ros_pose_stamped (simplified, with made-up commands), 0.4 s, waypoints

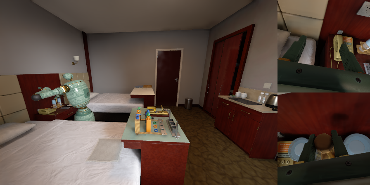R 735 -288 762, 83 5 -56, 6 -100 0, 32. L 539 214 952, 85 -16 -51, -18 -98 0, 71. Base. Camera -1026 1719 1342, -3 -97 -23, -100 3 -1
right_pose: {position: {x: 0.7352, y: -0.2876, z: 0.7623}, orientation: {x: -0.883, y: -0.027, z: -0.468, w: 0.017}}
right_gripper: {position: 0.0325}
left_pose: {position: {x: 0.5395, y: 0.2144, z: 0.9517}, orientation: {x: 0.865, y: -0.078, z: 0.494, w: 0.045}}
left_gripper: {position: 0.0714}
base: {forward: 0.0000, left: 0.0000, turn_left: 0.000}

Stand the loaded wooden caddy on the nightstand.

right_pose: {position: {x: 0.7350, y: -0.2876, z: 0.7646}, orientation: {x: -0.885, y: -0.030, z: -0.464, w: 0.017}}
right_gripper: {position: 0.0207}
left_pose: {position: {x: 0.5408, y: 0.2144, z: 0.9512}, orientation: {x: 0.865, y: -0.078, z: 0.494, w: 0.046}}
base: {forward: 0.0002, left: -0.0001, turn_left: 0.000}
